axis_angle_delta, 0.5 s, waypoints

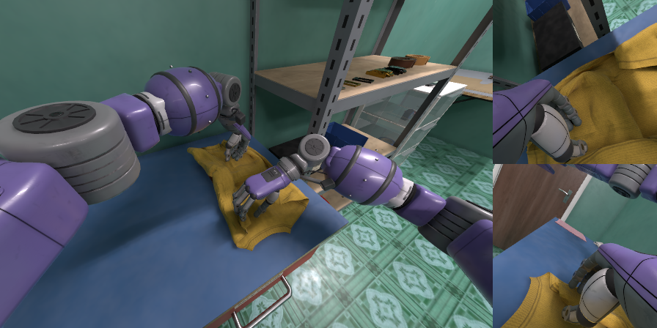R 424 -89 815, -10 38 -92, -13 91 40, 28, tips 15 26 124, 21 68 125, 4 68 125, -13 68 122. L 626 -81 848, -10 39 -91, -47 79 39, 23, tips 15 -28 124, 21 -65 125, 4 -66 125, -12 -67 122. Base. Head -14 41. Camera 200 -21 1192, 73 -19 -66, -25 -97 0

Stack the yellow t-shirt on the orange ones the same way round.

right position: 0.6 -4.5 2.7; rotation: -0.93 -0.12 -0.33 8.6; gripper: 3.7; thumb: 0.0 -0.5 0.0; index: 0.0 0.5 0.0; middle: 0.0 0.5 0.0; ring: 0.0 0.5 0.0
left position: 0.8 -2.4 1.9; rotation: -0.97 -0.26 0.00 4.0; gripper: 3.4; thumb: 0.0 0.6 0.0; index: 0.0 -0.6 0.0; middle: 0.0 -0.5 0.0; ring: 0.0 -0.5 0.0
base: -0.1 0.0 0.0
head: -0.1 0.0
